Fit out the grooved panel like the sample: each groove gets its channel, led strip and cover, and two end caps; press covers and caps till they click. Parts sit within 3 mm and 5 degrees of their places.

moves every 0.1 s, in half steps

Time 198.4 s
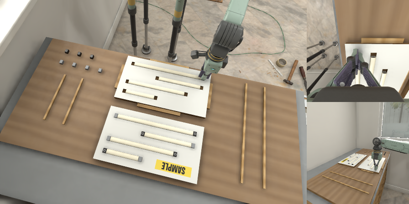C568 R556670348500600500478500403000e584620433

R500502500
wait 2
R496488500500500500524
R488474501
R459464503
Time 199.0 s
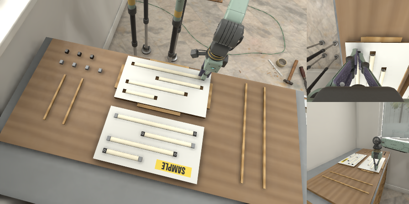C568 R555667348500600500478500403005e583618433

R431466506
R407478507
R392490508
R390498507
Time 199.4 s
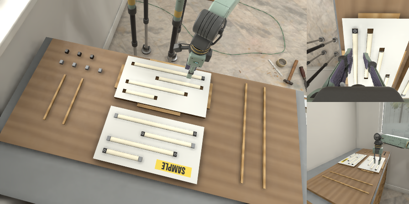C568 R536662350501600500478500403030e581614427

R390500509
R388502509
R388502507
R390502507
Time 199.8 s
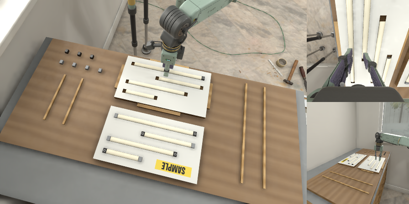C568 R513662352501600500478500403030e577610415

R388502509
R390502509
R388502509
R388502507
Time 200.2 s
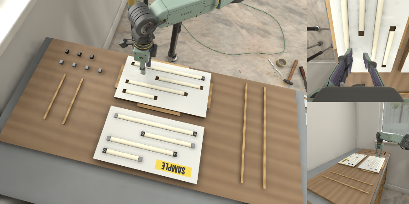C568 R489662354501600500478500403030e567605399

R386502509
R390502507
R392502508
R396502508e423504431
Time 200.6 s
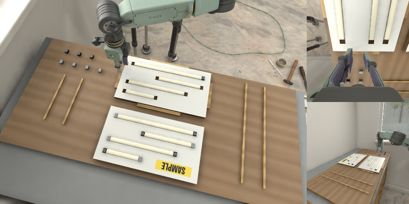C568 R466663356501600500478500403030e552601382

R400500509e423522431
R415502506
R431502504
R453500503
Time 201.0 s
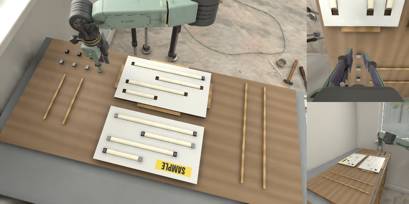C568 R447663357501600500478500403030e536603371

R470500503
hold
R496500500
hold
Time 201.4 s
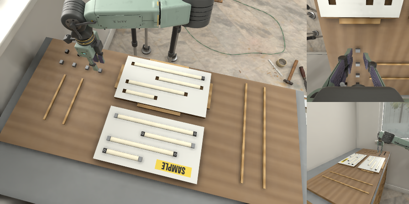C568 R443663358500600500478500403030e533603369

R500500500
R500502500
R500510500
R500522500
R500536500
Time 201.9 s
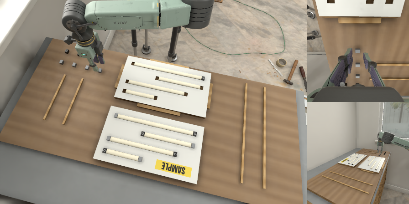C568 R443665358500600500478500403030e533604369

R500542500
R500534500
R500522500
hold
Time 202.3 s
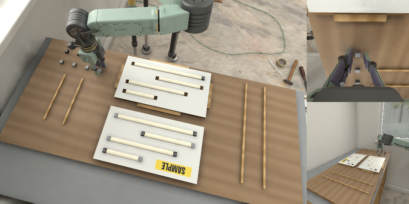C568 R443672358500600500478500403030e533607367

hold
R500500500
hold
R500500500500500500470
hold
